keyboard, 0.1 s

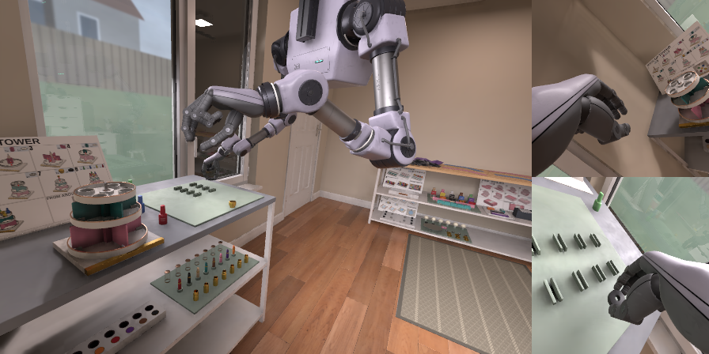R -264 333 1251, 0 100 0, -100 0 5, 24, tips 15 25 124, 22 64 125, 5 64 125, -11 40 59, -27 37 54. L -124 55 473, -54 82 -17, 84 54 -4, 15, tips 15 -32 124, 22 -62 125, 5 -62 125, -11 -40 66, -27 -38 60. Base. Camera 390, 2 24 97, 100 -8 0

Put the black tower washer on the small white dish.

R> x15 B 0 0 0.3
